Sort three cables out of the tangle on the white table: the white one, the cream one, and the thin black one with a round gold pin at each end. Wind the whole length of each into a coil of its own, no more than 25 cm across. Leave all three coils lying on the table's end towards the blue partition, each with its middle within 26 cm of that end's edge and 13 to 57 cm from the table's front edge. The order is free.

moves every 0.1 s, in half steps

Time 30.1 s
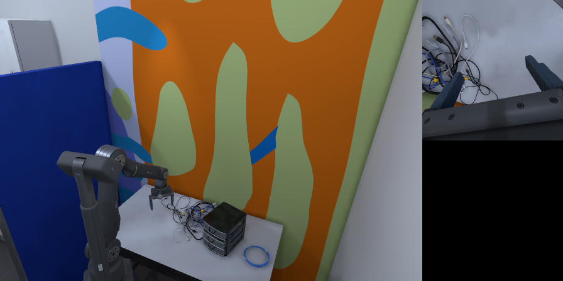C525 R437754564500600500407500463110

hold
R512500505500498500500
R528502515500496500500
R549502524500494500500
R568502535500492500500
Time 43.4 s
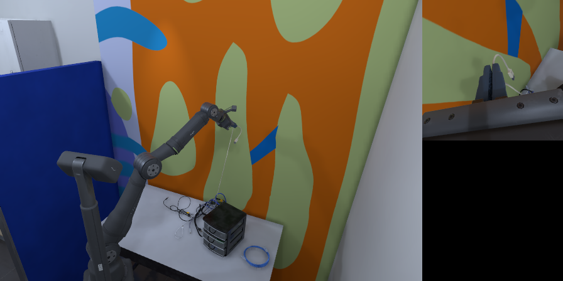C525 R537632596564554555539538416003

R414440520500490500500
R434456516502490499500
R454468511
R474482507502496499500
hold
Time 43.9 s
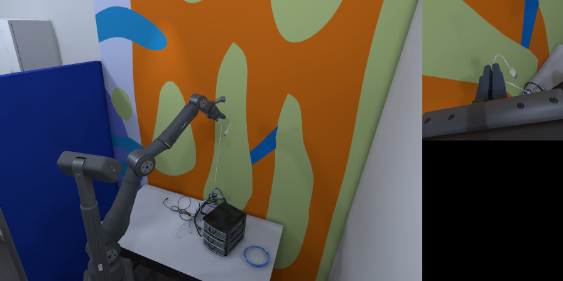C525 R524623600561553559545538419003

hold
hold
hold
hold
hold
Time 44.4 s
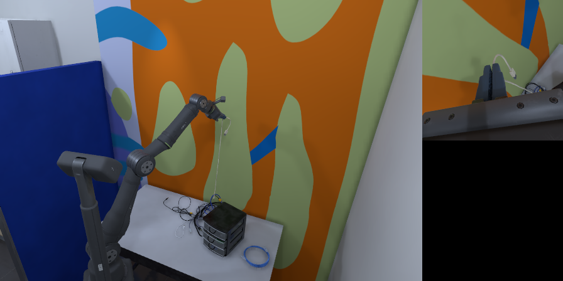C525 R524623600561553559545539419003

hold
hold
hold
hold
hold
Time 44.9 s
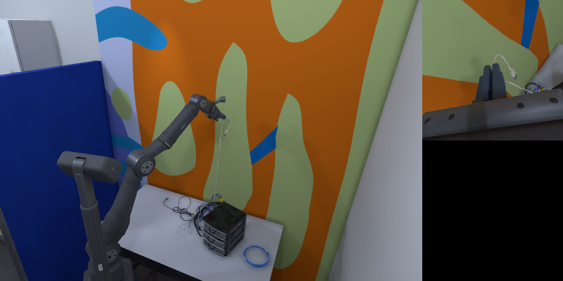C525 R524623600561553559545539419003

hold
hold
hold
hold
hold
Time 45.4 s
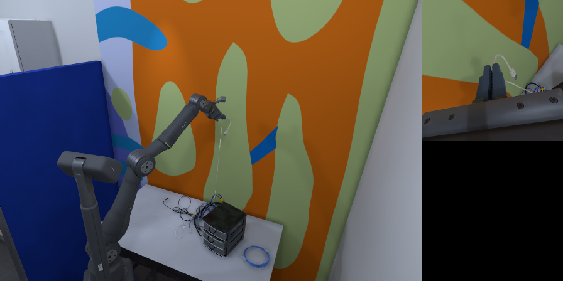C525 R524623600561553559545539419003

R480508506496498505500
R459518512491494509500
R434530521484490513500
R416540525480486517500
R394550535475482522500
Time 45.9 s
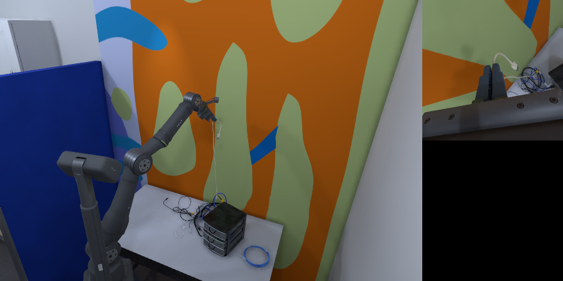C525 R508630605549566556548533419003

R374558539472480524500
R357566545467478524500
R348570545465476525500
R352578545465474523500
R356590543460476523500
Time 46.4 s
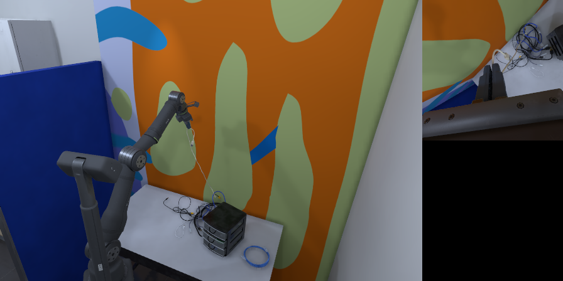C525 R469649617522589539559520422003

R395616532456482523500
R434646521454488524500
R471664508457496522500
R492662502462500518500
R512592494478502509500
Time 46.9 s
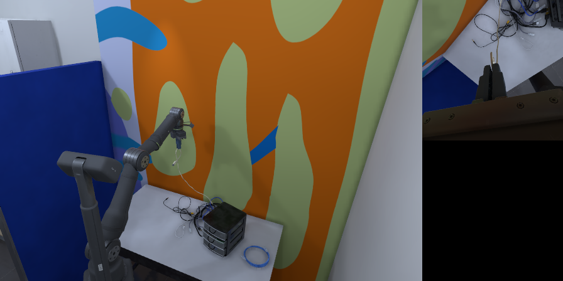C525 R457688621502600504562502422003

R525508492496504502500
R533418490520506492500
R534364491536506483500
R530344489543506478500
R530354493544504477500
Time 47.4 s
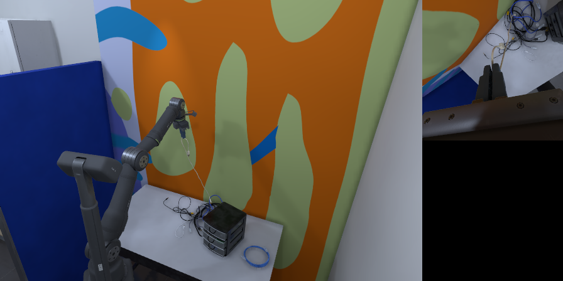C525 R465661619515595528559514421003

R526370493541504479500
R522394495536504482500
R517424498525504487500
R512444496518502491500
R507470501
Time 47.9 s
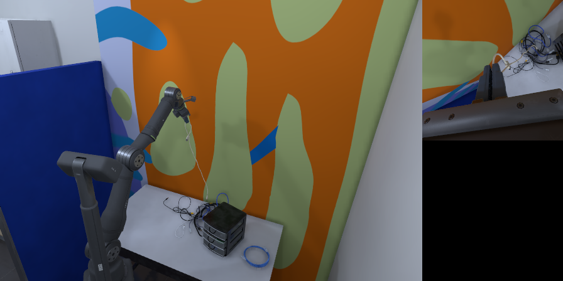C525 R470638617527583549560526424003

hold
R501502502500500500500
hold
hold
hold
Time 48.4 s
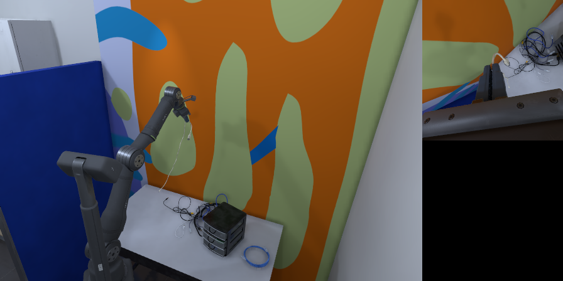C525 R470637617528582550560526424003

hold
hold
hold
hold
hold
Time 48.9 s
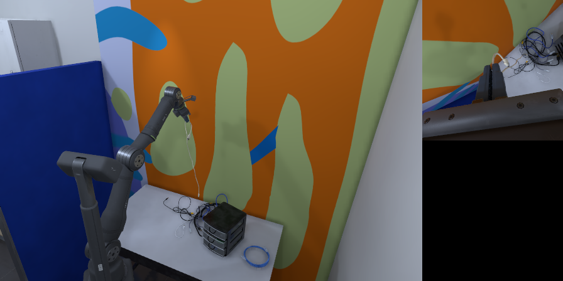C525 R470637617528582550560526424003

hold
hold
hold
hold
hold
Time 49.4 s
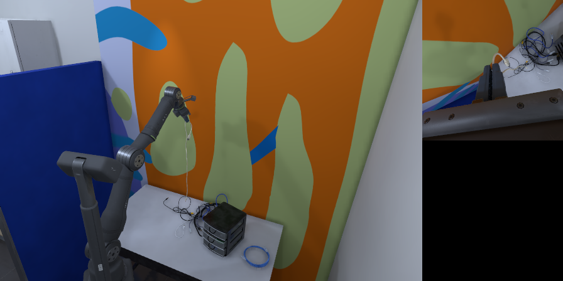C525 R470637617528582550560526424003

hold
hold
hold
hold
hold
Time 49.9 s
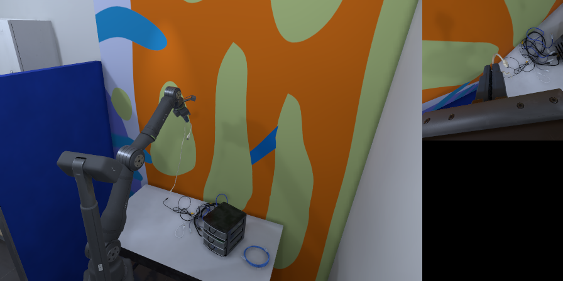C525 R470637617528582550560526424003

hold
hold
hold
hold
hold
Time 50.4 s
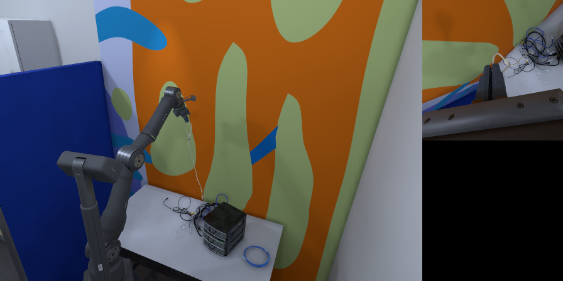C525 R470637617528582550560526424003

hold
hold
hold
hold
hold
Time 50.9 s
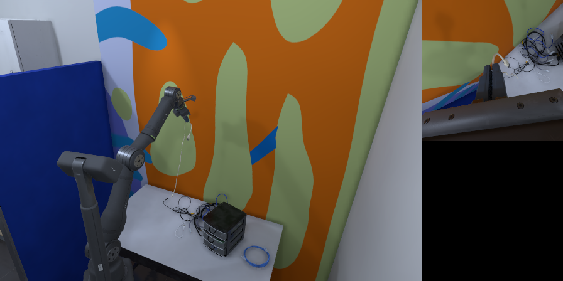C525 R470637617528582550560526424003

hold
hold
hold
hold
hold
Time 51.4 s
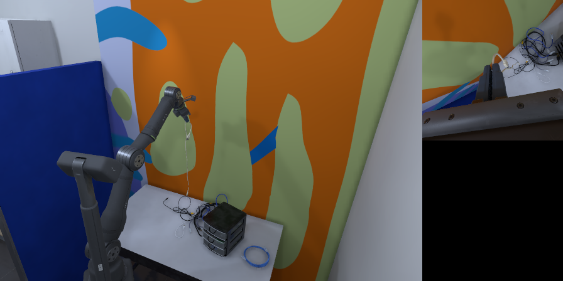C525 R470637617528582550560526424003

hold
hold
hold
hold
hold
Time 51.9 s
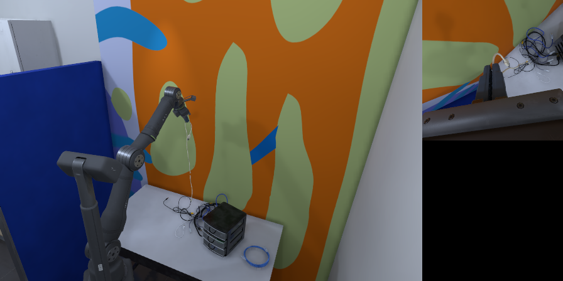C525 R470637617528582550560526424003

hold
hold
hold
R500500500501502502500
R500500500503508505500
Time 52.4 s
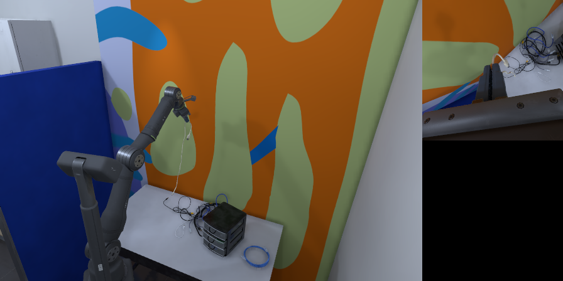C525 R470637617528582550559527424003

R500500500507522514500
R497502499513538525500
R493502499517558536500
R487502500519572544500
R483506502518568543500
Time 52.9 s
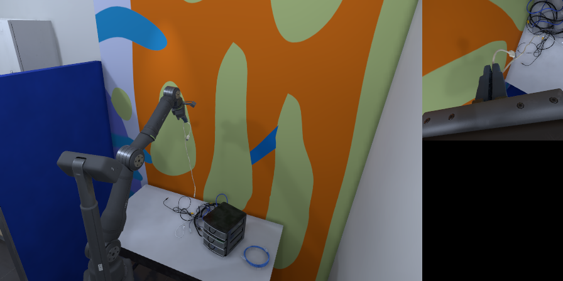C525 R468638617527583549507549413003

R480506501515558537500
R479506502512554536500
R479506502512552536500
R471508506512556536500
R463510508511560539500
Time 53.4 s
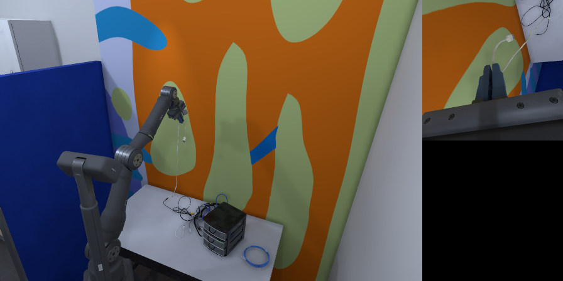C525 R461639619523585547447551433003

R461512511510560540500
R459514512510564540500
R453524518509564538500
R446532521508566541500
R442536523507566539500
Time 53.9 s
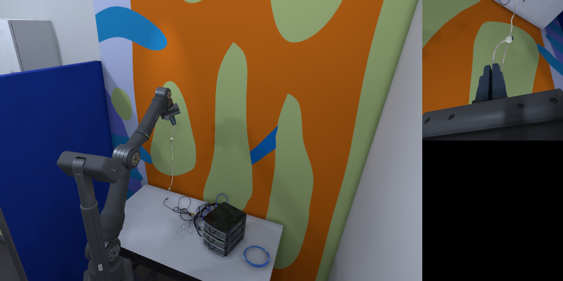C525 R450645622518589543407530477003

R442538528505566540500
R438536532507568539500
R435538540504568538500
R432536542504568538500
R436538547505568536500
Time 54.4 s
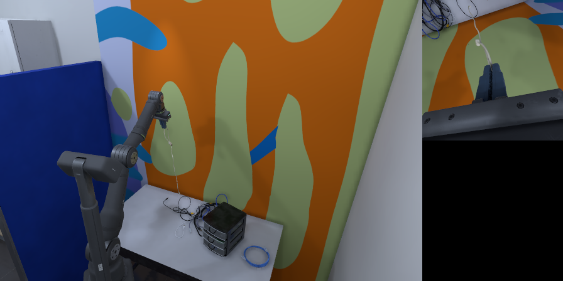C525 R433655632511592538408495539003

R434540550507570535500
R436548556507568535500
R439548556509566534500
R440548558509568534500
R444544556510566533500
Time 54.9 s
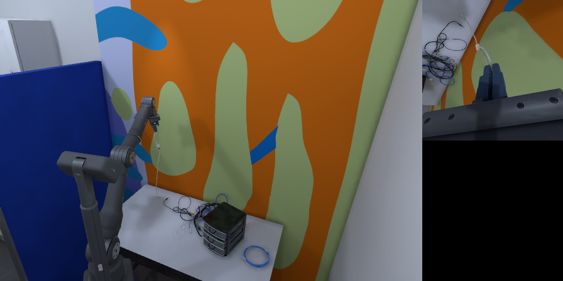C525 R415669649506592539462465586003

R446540557513564534500
R450536555513564534500
R452534554513562534500
R454530551512558532500
R456524545512552532500
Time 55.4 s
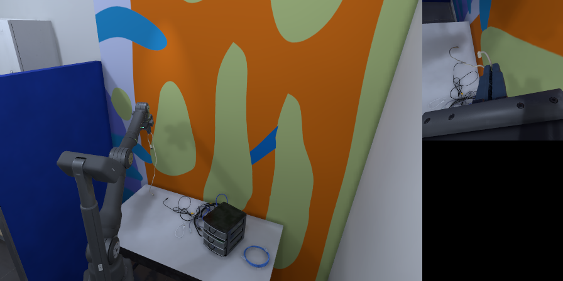C525 R403677662503588547520454586003

R459524546512550532500
R459522546513552534500
R449532554515560542500
R437536557516564548500
R434528550514552545500
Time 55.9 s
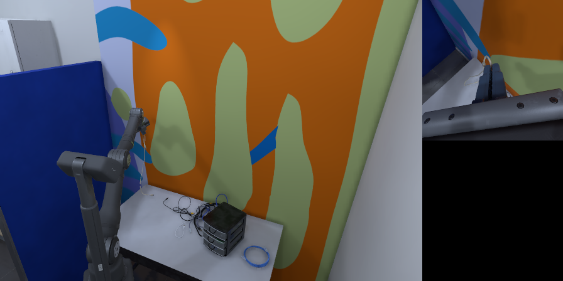C525 R388686678499581558579465550003

R438514541513538534500
R440502531513518520500
R440500524512502510500
R446494517512496505500
R455498517510496502500
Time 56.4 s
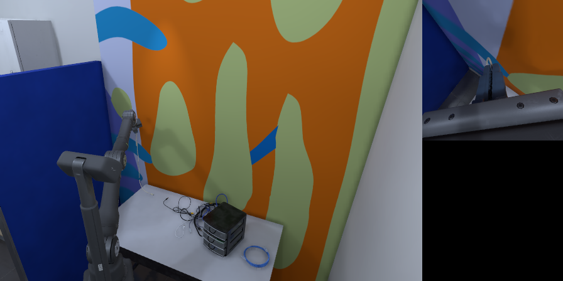C525 R372687685494574567588472538003

R464498512509496500500
R472500510507496501500
R480498506504496500500
R488502504
hold
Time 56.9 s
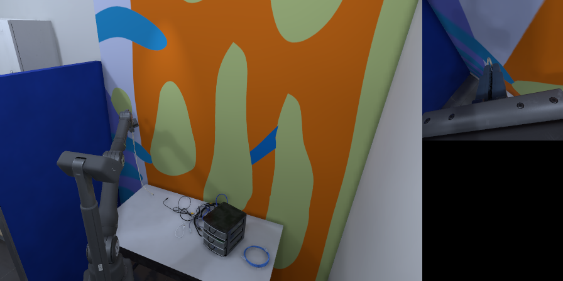C525 R366686687493571570587470539003

R498500501501500502500
hold
hold
hold
hold
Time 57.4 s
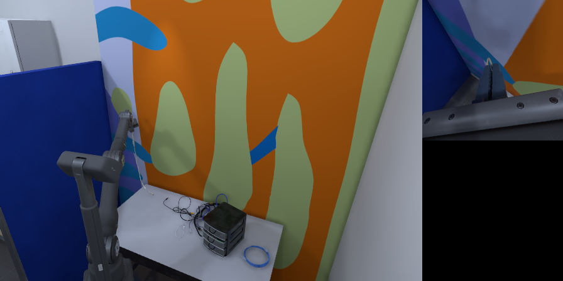C525 R366686687492571570587471539003

hold
hold
hold
hold
hold
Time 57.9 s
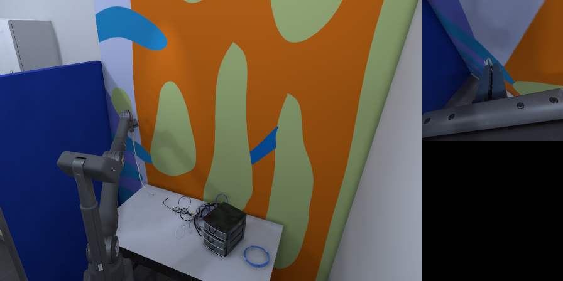C525 R366686687492571570587471539003

hold
hold
R497504499
R492508497497500499500
R487512496496500500500
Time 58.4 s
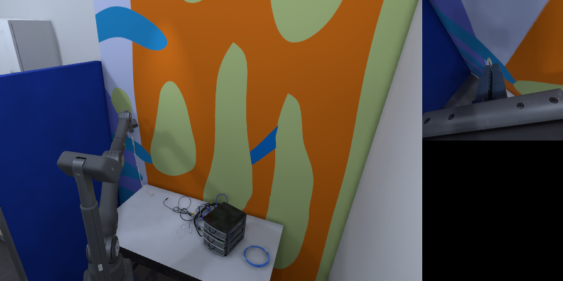C525 R365687687493572569587471539003

R484516495494500501500
R481520490493498499500
R477524487490496498500
R476524481487494498500
R474528475486492494500
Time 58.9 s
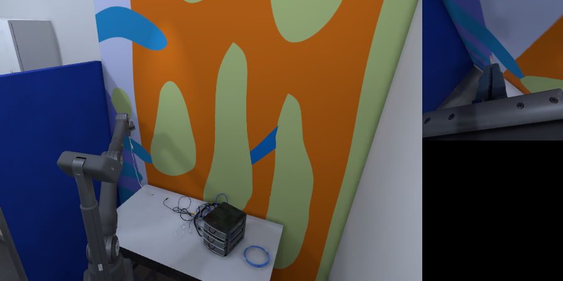C525 R359694683491578562585473545003

R473528465486488491500
R474530459486484489500
R477532451485480488500
R478536444483476484500
R486536438483472484500
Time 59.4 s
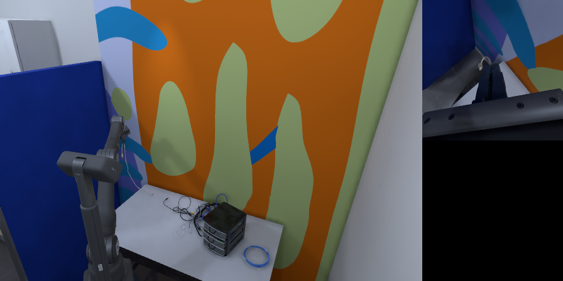C525 R353703671491587549572471563003

R492542432482470482500
R502542425481468481500
R509544421480464479500
R522544421478462480500
R532548423476460481500
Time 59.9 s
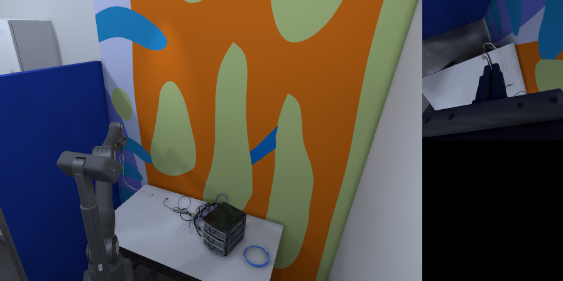C525 R354713652494594532545474585003

R543546430476460483500
R551546438477460485500
R560548446476458488500
R566548454477456490500
R571546468480456492500
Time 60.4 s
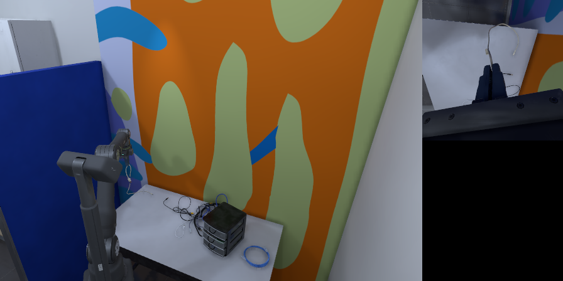C525 R370727635498600508502492600003

R573546480486456494500
R577548492491456496500
R576550503496454497500
R573550519499452498500
R566548531501452497500
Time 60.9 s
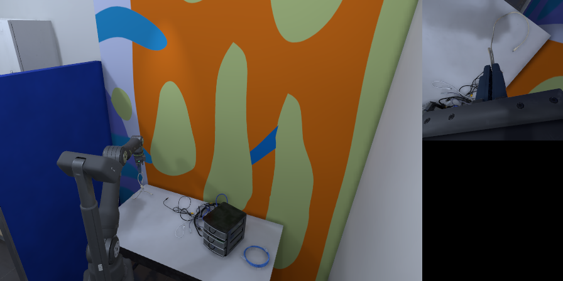C525 R390741635500600501459499591003

R561552543501450497500
R549550551500450500500
R538552561500452500500
R525552566502452499500
R508554568501450497500
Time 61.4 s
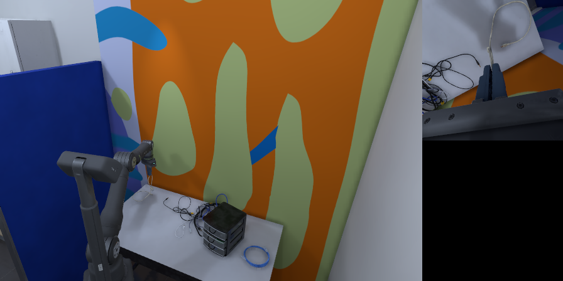C525 R401755651500600501423499563003

R495554568501450497500
R479556567502452499500
R466554560502456499500
R453556549500460500500
R443556538500462500500
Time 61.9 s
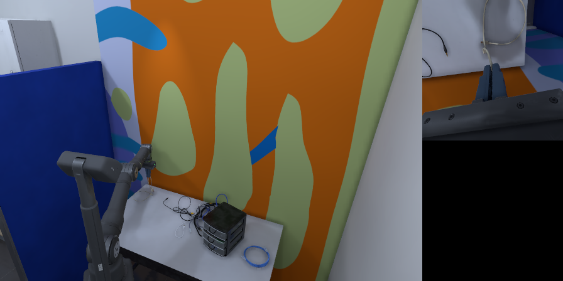C525 R395768666500600501404500529003

R433554523500466500500
R430554509500472500500
R428556492500476500500
R434552478498480501500
R440550463498484501500
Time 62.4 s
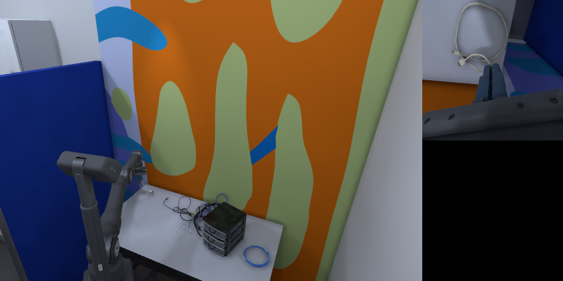C525 R375785666500600500400500502003

R450552452500488500500
R464552440500486500500
R482552435500478500500
R506550438500456500500
R525546449498434501500
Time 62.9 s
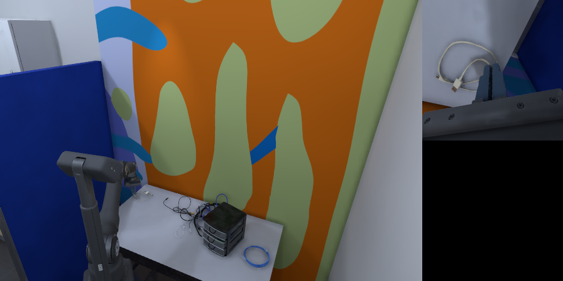C525 R370799650500600500404500473003

R532536470498416501500
R528524488500406500500
R519514497499404498500
R512510501499410498500
R505506502500416500500
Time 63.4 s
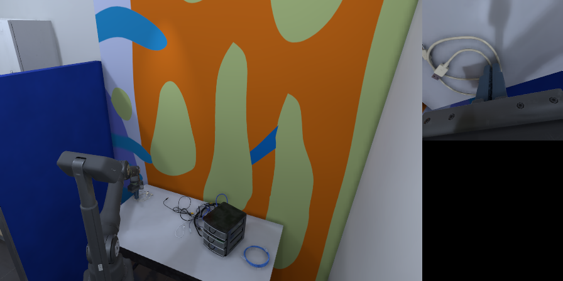C525 R375804647500600500448500414003

R503504501501418502500
R500502500500428500500
R499500498500436500500
R499500498500462500500
hold
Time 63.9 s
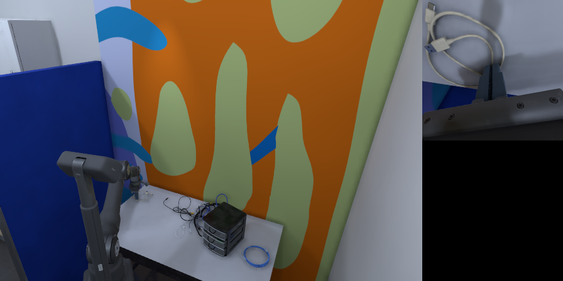C525 R375804647500600500506500400003

hold
hold
R500500500500500500513
hold
hold
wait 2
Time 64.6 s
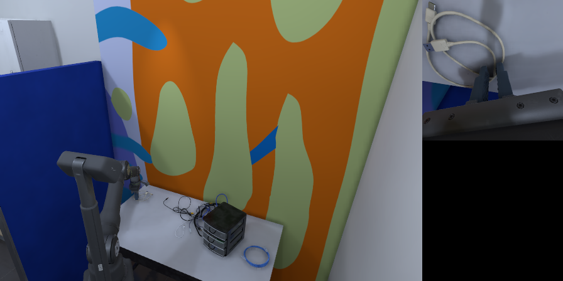C525 R375804647500600500507500400016

hold
hold
hold
R500478500500500500520
R500454500500502500500
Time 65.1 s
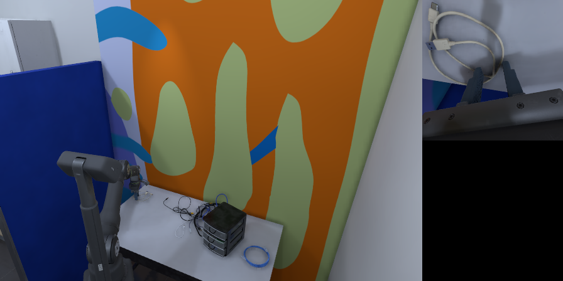C525 R375801647500600500507500400036

R506428499500512500500
R513418495500528500500
R526432493500560500500
R538458491500586500500
R546476489500600500500
